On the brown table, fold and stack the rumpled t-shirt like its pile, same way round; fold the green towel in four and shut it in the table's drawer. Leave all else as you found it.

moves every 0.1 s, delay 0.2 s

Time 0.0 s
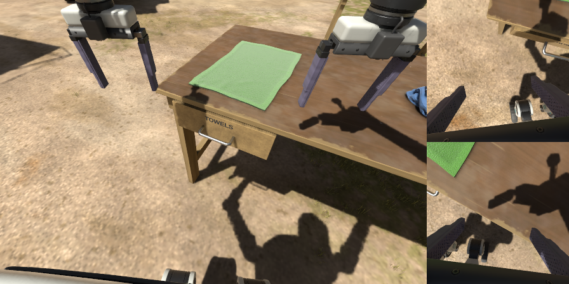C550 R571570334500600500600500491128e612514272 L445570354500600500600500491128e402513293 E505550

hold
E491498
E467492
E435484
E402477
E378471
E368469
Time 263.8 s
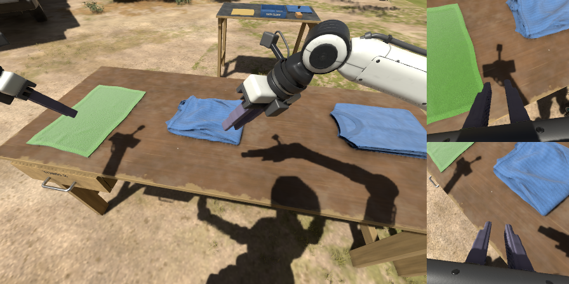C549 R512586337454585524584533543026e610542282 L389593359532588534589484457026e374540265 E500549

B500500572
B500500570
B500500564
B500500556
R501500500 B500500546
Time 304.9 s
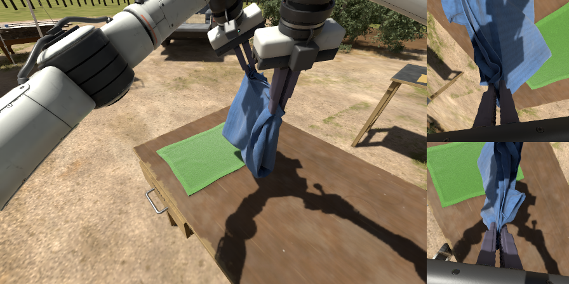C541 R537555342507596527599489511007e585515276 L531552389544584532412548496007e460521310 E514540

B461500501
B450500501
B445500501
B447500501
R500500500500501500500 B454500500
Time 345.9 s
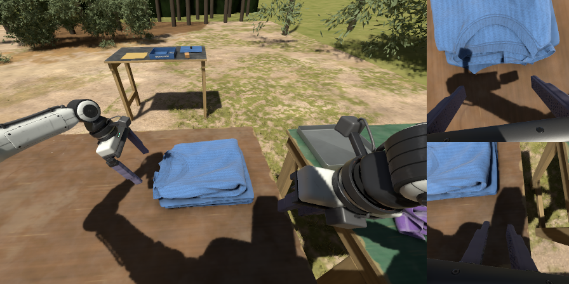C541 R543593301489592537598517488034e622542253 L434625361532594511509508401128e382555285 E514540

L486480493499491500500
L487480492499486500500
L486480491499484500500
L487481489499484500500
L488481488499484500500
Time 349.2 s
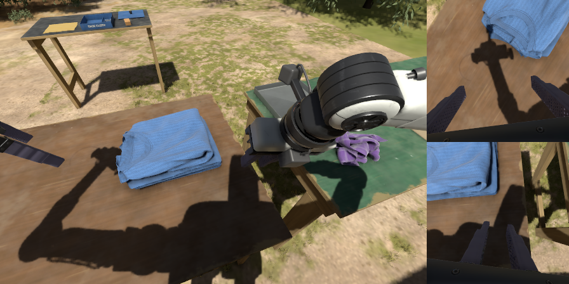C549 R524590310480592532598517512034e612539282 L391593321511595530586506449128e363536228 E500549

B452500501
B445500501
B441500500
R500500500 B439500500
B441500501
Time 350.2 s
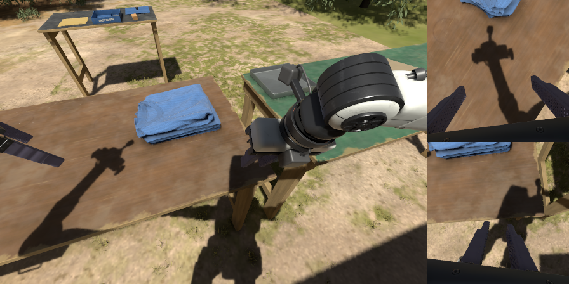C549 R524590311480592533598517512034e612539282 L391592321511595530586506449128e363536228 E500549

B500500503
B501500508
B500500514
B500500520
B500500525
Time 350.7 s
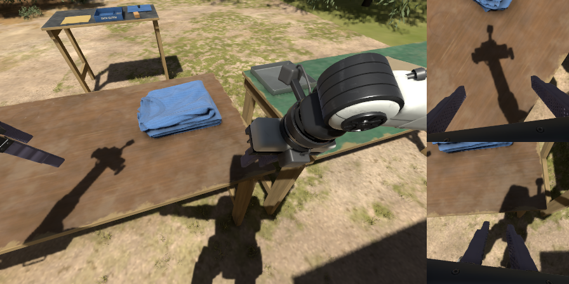C549 R524590310480592533598517512034e611539283 L391592321511595530586506449128e363536228 E500549

L499500500 B499500530
R499500500 B499500536
B500500541
B500500546
B500500551
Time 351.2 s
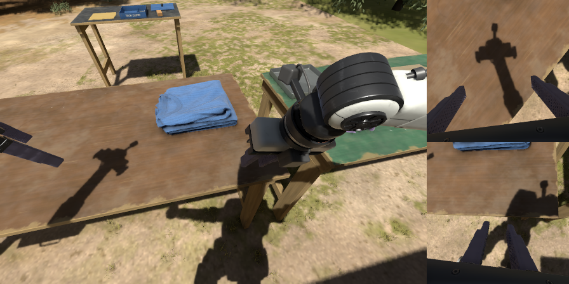C549 R524590311480592533598517512034e611539283 L391592321511595530586506449128e363536229 E500549

B500500555
B500500559
B500500563
B500500567
L499500499 B500500570
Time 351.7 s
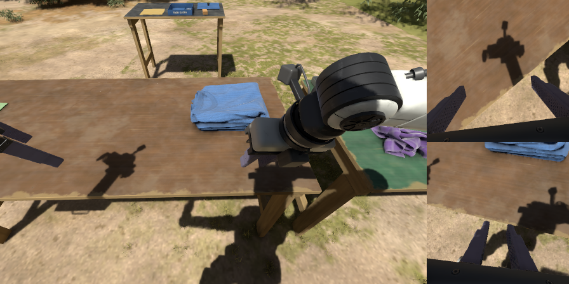C549 R524590310480592533598517512034e611539283 L391592321511595530586506449128e363536229 E500549

B500500573
B500500576
B500500578
R499500500 B500500580
B500500581
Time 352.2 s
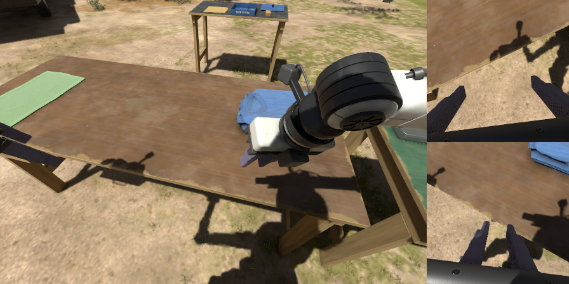C549 R524590310480592532598517512034e611539283 L391592321511595530586506449128e363536228 E500549

B500500582
B500500583
B500500584
B500500584
B500500583
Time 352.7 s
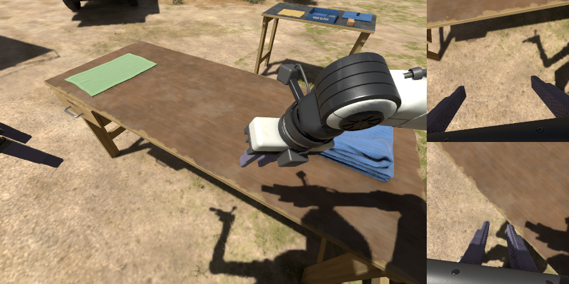C549 R524590311480592532598517512034e611539283 L391592321511595530586506449128e363536228 E500549

B500500582
B500500581
B500500580
B500500578
B500500575
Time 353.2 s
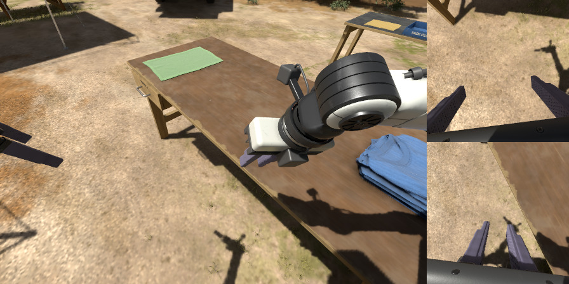C549 R524590311480592532598517512034e609539287 L391592321511595530586506449128e363536224 E500549

B500500573
B500500570
B500500566
B500500562
R501500500 B500500558
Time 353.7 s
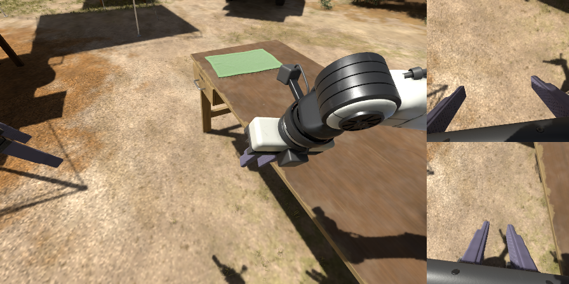C549 R524590311480592532598517512034e611539283 L391592321511595530586506449128e363536228 E500549

B500500554
L501500500 B500500550
B500500546
B500500540
L500500501 B500500535
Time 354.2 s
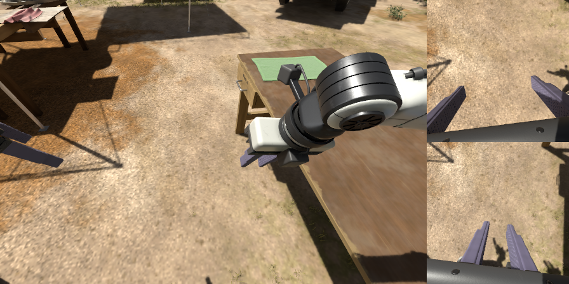C549 R524590311480592533598517512034e611539283 L391592321511595530586506449128e363536229 E500549

B500500530
B500500524
R501500500 B500500518
L501500500 B500500513
B500500508
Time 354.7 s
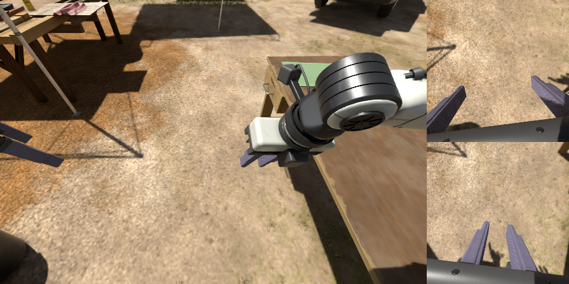C549 R524590311480592533598517512034e611539284 L391592321511595530586506449128e363536228 E500549

hold
B503500500
B508500499
B513500499
L500501502 B518500500
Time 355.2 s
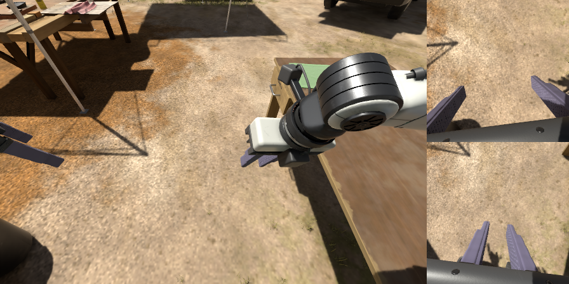C549 R524590311480592533598517513034e612539284 L391592321511595530586506449128e363536230 E500549

R500500500 B522500500
B526500500
B530500500
B534500500
B539500500
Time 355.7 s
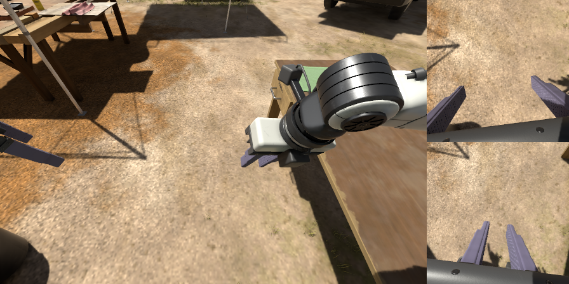C549 R524590310480592533598517512034e612539285 L391592321511595530586506449128e363536231 E500549

B543500500
B546500500
B549500500
B552500499
B556500499
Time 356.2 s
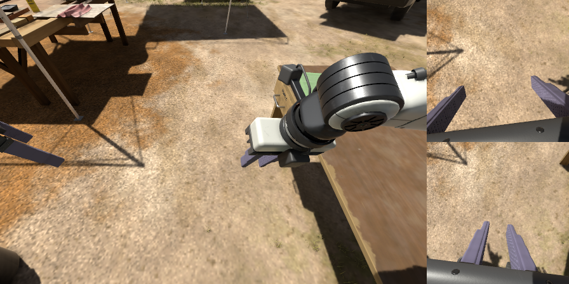C549 R524590310480592533598517512034e612539283 L391592321511595530586506449128e363536229 E500549

B559500500
B562500500
B564500500
B566500500
B568500499
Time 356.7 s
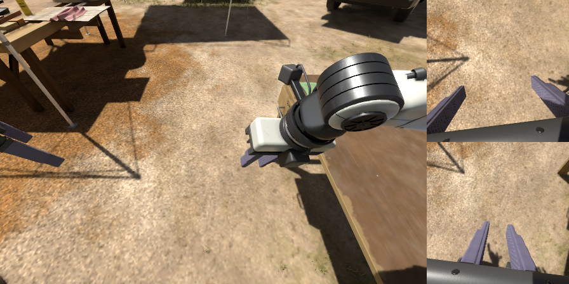C549 R524590310480592533598517512034e612539283 L391592321511595530586506449128e363536229 E500549

B569500499
B570500500
B572500500
B573500499
B574500499
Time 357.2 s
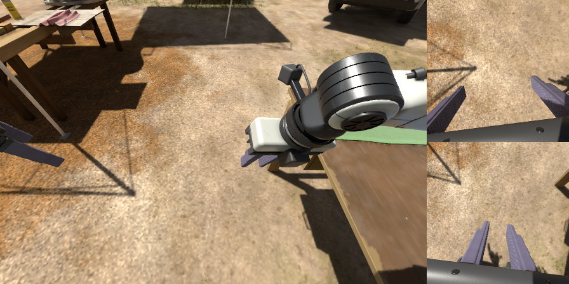C549 R524590310480592533598517512034e612539287 L391592321511595530586506449128e363536234 E500549

B574500500
B573500500
B573500500
B572500499
B571500499
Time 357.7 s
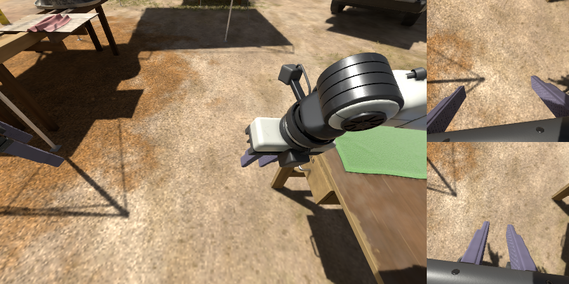C549 R524590310480592533598517512034e612539287 L391592321511595530586506449128e363536233 E500549

B570500500
B569500500
B567500500
B565500500
B563500499
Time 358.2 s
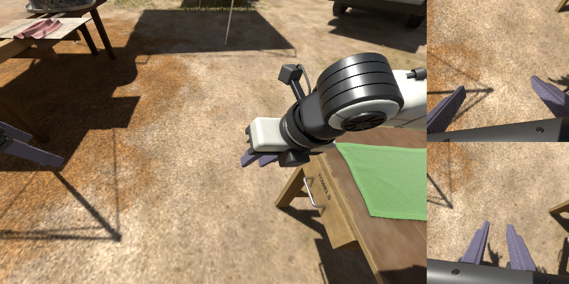C549 R524590310480592533598517512034e612539286 L391592321511595530586506449128e363536233 E500549

B560500499
B557500500
B555500500
B552500500
B548500500
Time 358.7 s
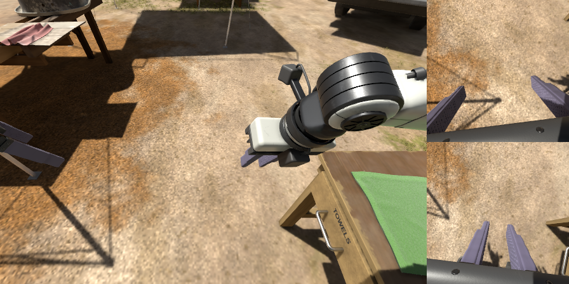C549 R524590310480592533598517512034e612539286 L391592321511595530586506449128e363536232 E500549

B544500500
B540500499
B536500499
B532500500
B528500500
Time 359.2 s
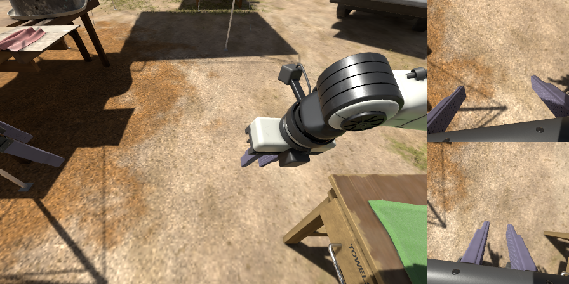C549 R524590310480592533598517512034e612539285 L391592321511595530586506449128e363536231 E500549

B524500500
B520500500
B515500500
B510500500
B506500500
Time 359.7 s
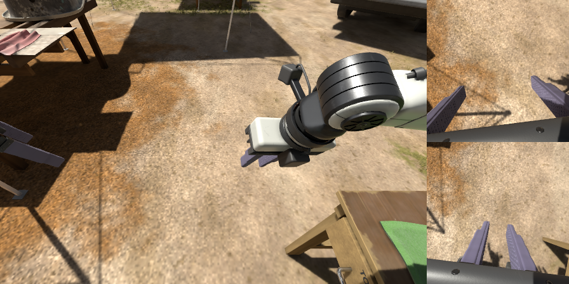C549 R524590310480592533598517512034e612539283 L391592321511595530586506449128e363536230 E500549

hold
hold
hold
hold
hold
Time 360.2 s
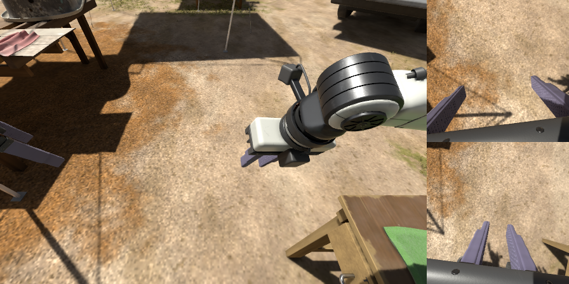C549 R524590310480592533598517512034e612539283 L391592321511595530586506449128e363536229 E500549

hold
B501500498
B502500492
B504500486
B506500479
L501500501 B508500473
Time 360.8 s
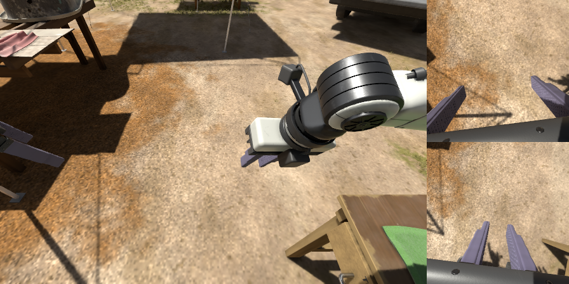C549 R524590310480592533598517512034e612539283 L391592321511595530586506449128e363536229 E500549

B509500467
R501500500 B511499461
B513499456
B514499450
B515500445
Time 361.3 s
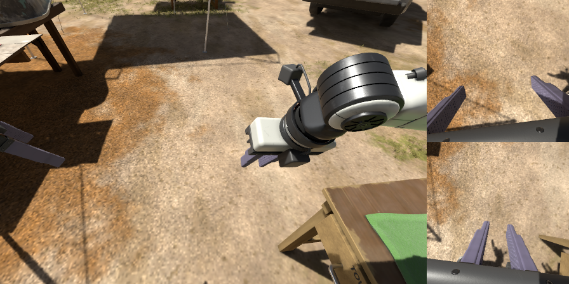C549 R524590310480592533598517512034e612539283 L391592322511595530586506449128e363536230 E500549

B517499441
L501500501 B518499437
B519499432
B520499428
B521498426
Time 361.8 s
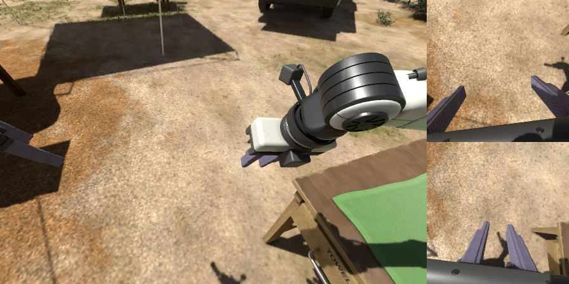C549 R524590310480592533598517512034e612539283 L392592322511595530586506449128e363536230 E500549

R501500500 B522498423
B523498421
B523499419
B523499418
B523498417
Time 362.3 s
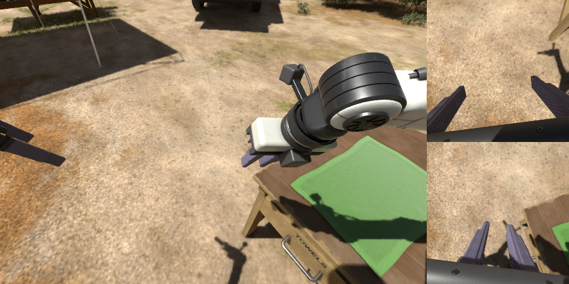C549 R524590310480592533598517512034e612539282 L392592322511595530586506449128e363536230 E500549

B524498417
B524498417
B523498418
B523498419
B522499421
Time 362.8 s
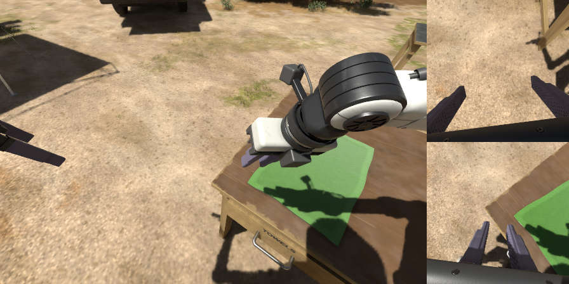C549 R524590310480592533598517512034e612539282 L392592322511595530586506449128e363536230 E500549

B522499423
B521498426
B520498429
B519499433
B518499437
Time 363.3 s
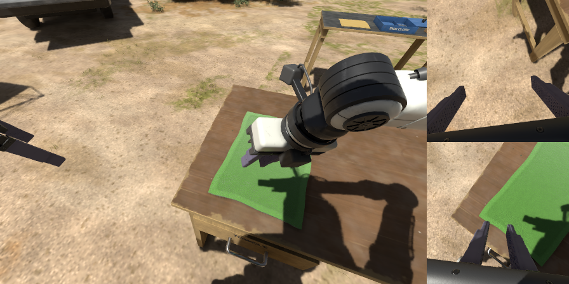C549 R524590310480592533598517512034e614539280 L392592322511595530586506449128e364536235 E500549

B517499441
B515499445
R500500500 B514500450
L499500499 B513500456
R499500500 B511500462
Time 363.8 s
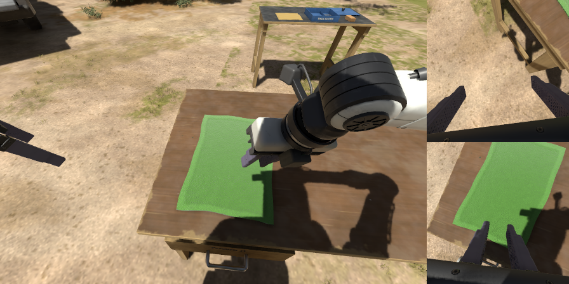C549 R524590310480592533598517512034e612539282 L392592322511595530586506449128e363536230 E500549

B509499468
L500499499 B507500474
B506500480
R499500500 B504500486
R499500500 L499500499 B502500492
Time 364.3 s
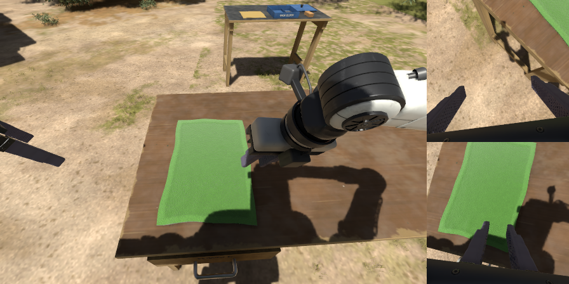C549 R524590310480592533598517512034e612539283 L391592321511595530586506449128e363536230 E500549

hold
hold
hold
hold
R500502498500497499512 L510503496499503501460
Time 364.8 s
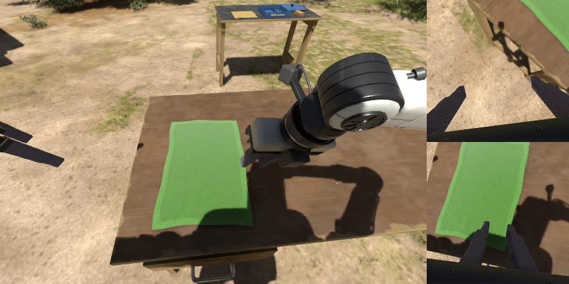C549 R524590310480592533598517512034e612539283 L391592321511595530586506449128e363536229 E500549

R500505496500493497500 L521506491499507502460
R501509495499490496500 L532509486499511503460
R501511494499487495500 L539511482498515504460
R501513493499486494500 L543513481497516505460
R501513492500485493500 L542514481497516505460
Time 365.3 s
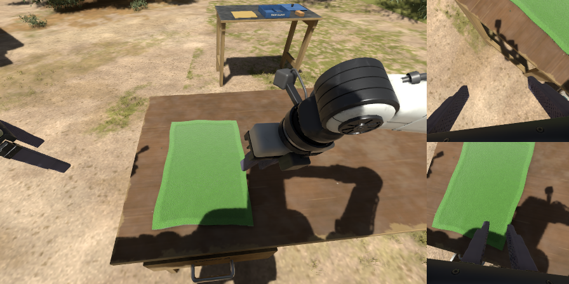C549 R524593308481594529596511527046e611540283 L404596315511596526576509436088e363537231 E500549

R501513493500485493500 L540514482497516505468
R501513493499485494500 L538513482497516505500
R501514493499485494500 L536513484497517504500
R501514493499486494500 L534514486497517504500
R501514494499486494500 L530514487497516504500
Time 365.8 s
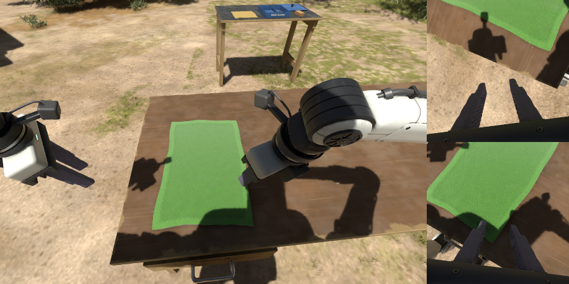C549 R525601304485596523585500553046e610542284 L426603306508598518551511415046e366544242 E500549

R501514494499485494500 L528514488498515504500
R501515493499485494500 L525514489498513504500e511512524
R501515493499485495500 L523514490498511503500
R501515494499484496500e498501501 L522513492498508502500
R500515494499483496500 L521514491498506502500
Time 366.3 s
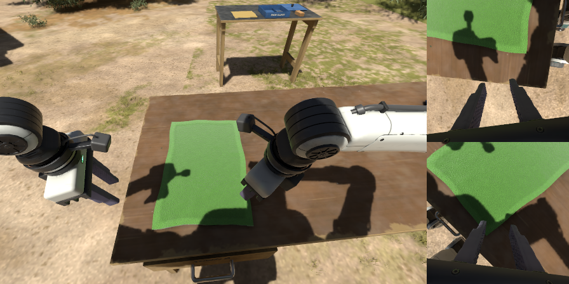C549 R525609301490598518566493575046e607544286 L441611299504599512526511404046e372551256 E500549

R500515494498483496500 L520515492499505501500
R500515494498484496500 L519515493499505501500
R500516494498484496500 L518514493499505502500
R500516494498484496500 L517514493499505502500
R500517494498484496500 L515515494498505501500
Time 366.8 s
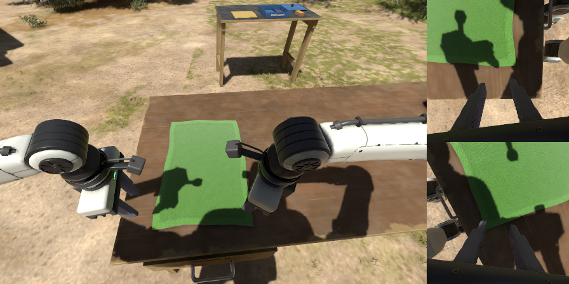C549 R525618297493599512538492592046e605546287 L452619295502600509515509402046e380559266 E500549

R499517495499483496500 L513515495498505501500
R499517495499483496500 L512515496499505501500
R499516495498484497500 L510514496499505501500
R500514496498488497500 L506511498499504501500
R500510497499491498500 L504508499499503501500
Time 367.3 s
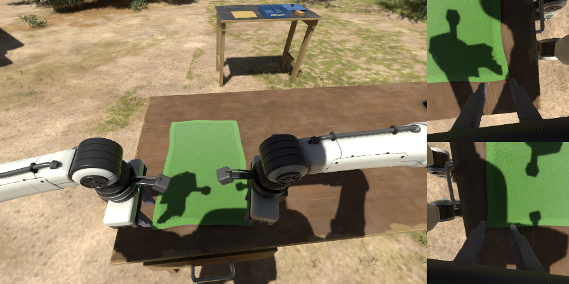C549 R525626294498600507509493599046e601550289 L459627292500600507506507400046e386565271 E500549

R500505499500495499500 L502505500
R500501500 L501502500500501500500
L500500500
hold
hold
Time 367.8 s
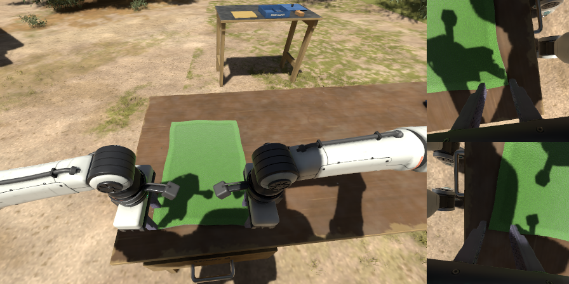C549 R525630293499600506498494600046e600551290 L460630292499600506502506400046e388567272 E500549

hold
L500499499
hold
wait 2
R500505501 L499505500
R501511501 L499511500
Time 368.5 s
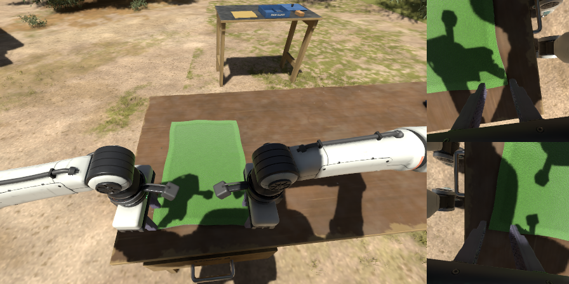C549 R525630294499600506498494600046e600551290 L460630292499600506502506400046e387567271 E500549

R500517501 L500518500
R500521502 L501521500
R501518502 L500518500
R500513501e498503500 L500513500
R500507501 L500507500
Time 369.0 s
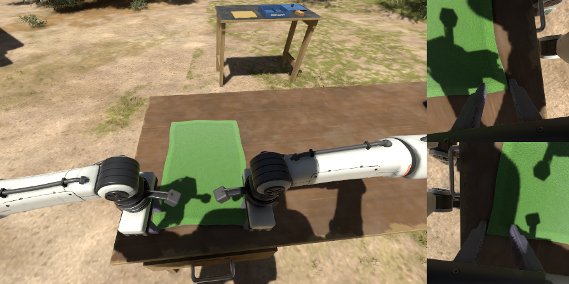C549 R525639294499600506498494600046e599555289 L460639292499600506502506400046e388570269 E500549

hold
L500500500
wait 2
R500501500 L500501500
R500502500 L500502500
R500503500 L500503500
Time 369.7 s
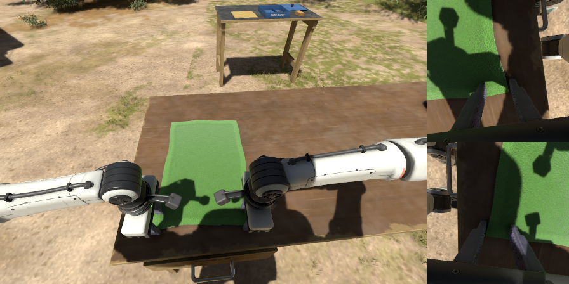C549 R525641295499600506498494600046e599555289 L460641292499600506502506400046e388571269 E500549

R500503500 L500503500
R500503500 L500503500
L500503500
R500502500 L500504500
hold
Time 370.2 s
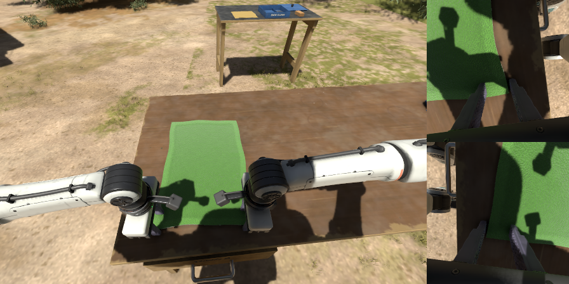C549 R525642295499600506498494600046e599556289 L460642292499600506502506400046e388571269 E500549

R500502500
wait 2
R500502500499500500490 L500503500500499500460
R500502500499500500490 L500503500500499500460
R500502500500500500490 L500503500500500500460
hold
R500502499499500500490
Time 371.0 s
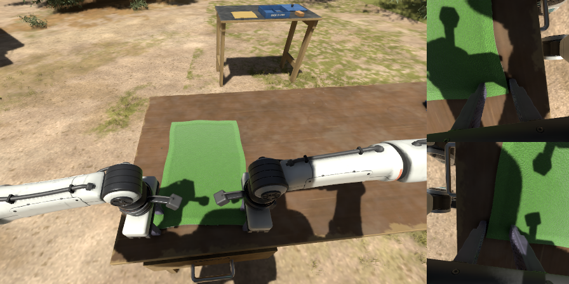C549 R525642295499600507498493600036e599556289 L460642292499600506502506400046e388571269 E500549

R500502499499500500490 L500503498499500500490
R500503499499500500490 L499504498499500500495
L499503500499500500492
L499503500499500501492
R501503498499500499490 L499503500500500501492
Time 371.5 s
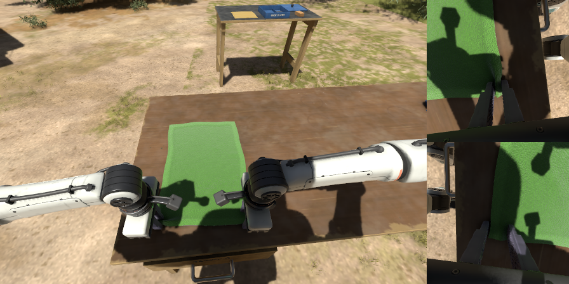C549 R525642295499600507498493600026e599556289 L460642292500600506502506400015e388571269 E500549

R501503498499500500490
R501503498499500500490 L499504499
hold
R501503498499500499490
R501503498499500500492
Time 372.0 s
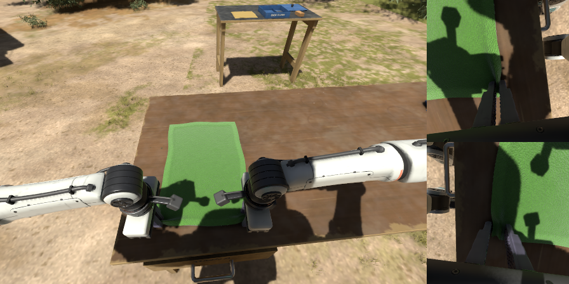C549 R525642295499600507498493600017e599556289 L460642292499600507502507400008e388571269 E500549

R501503498499500500492
R501504498
hold
hold
R501503498
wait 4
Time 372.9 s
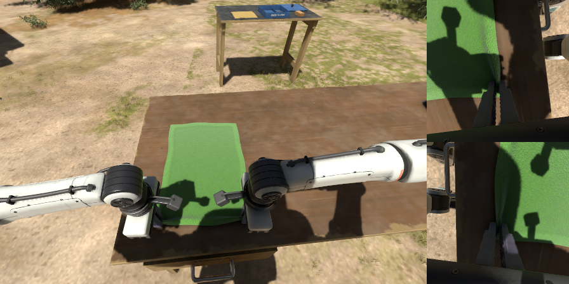C549 R525642295499600507498493600009e599556289 L460642292499600507502507400008e388571269 E500549

hold
hold
R501504499
hold
R501503499
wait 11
R501504499
hold
R501503499
hold
hold
hold
hold
hold
hold
hold
R501504499
hold
R501503499
hold
hold
hold
hold
hold
hold
hold
R501504499
hold
hold
R501497498 L499498498
R501489497 L499490498498500500500
R500479497 L499480499
R500472497499500499500 L500472498
R501469497 L500469498
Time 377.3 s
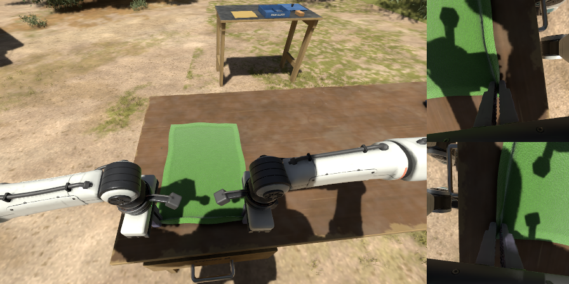C549 R525637294499600506498494600009e599554289 L460637291499600506502506400006e387570269 E500549

R501469497 L500469498499500500500
R501470496499500500500 L500469497498500500500
R500470496498500500500 L499470497498499500500
R500470496498500499500 L500470497498500500500
R500470495498500499500 L500470496498500500500
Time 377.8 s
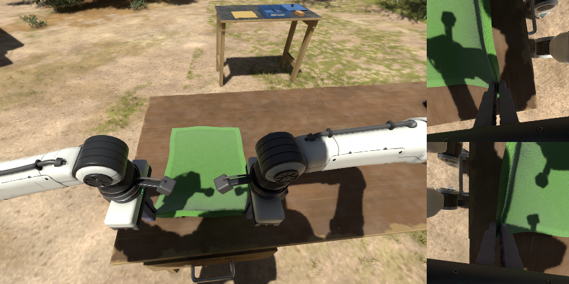C549 R526618292500600504498496600009e601546290 L460618290500600504503504400006e387563273 E500549

R500470495498500500500e500481502 L500470496498500500500e500478510
R500470496497500500500 L500470496497500500500e498467511
R500470496 L500470496497500500500e498467509
R500470495498500499495 L499470495498500500500e499470506
R500470494 L499470494e499472504
